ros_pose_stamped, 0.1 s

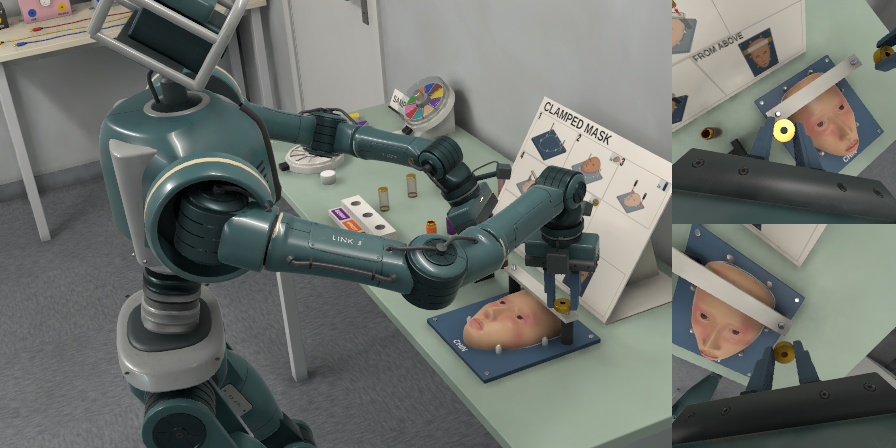R 593 -144 111, 2 -1 -100, 84 -54 2, 27. L 550 47 108, 41 -29 -87, -57 -82 0, 26. Base. Camera 64 -1430 1024, 11 87 -47, 98 -18 -11
right_pose: {position: {x: 0.5925, y: -0.1437, z: 0.1115}, orientation: {x: 0.879, y: 0.477, z: 0.004, w: 0.009}}
right_gripper: {position: 0.0270}
left_pose: {position: {x: 0.5501, y: 0.0473, z: 0.1076}, orientation: {x: 0.922, y: -0.291, z: 0.245, w: 0.078}}
left_gripper: {position: 0.0261}
base: {forward: 0.0000, left: 0.0000, turn_left: 0.000}

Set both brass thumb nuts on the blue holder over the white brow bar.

right_pose: {position: {x: 0.6025, y: -0.1318, z: 0.1094}, orientation: {x: 0.879, y: 0.478, z: 0.005, w: 0.010}}
right_gripper: {position: 0.0002}
left_pose: {position: {x: 0.5626, y: 0.0459, z: 0.1066}, orientation: {x: 0.921, y: -0.291, z: 0.249, w: 0.079}}
left_gripper: {position: 0.0000}
base: {forward: 0.0001, left: 0.0002, turn_left: 0.000}
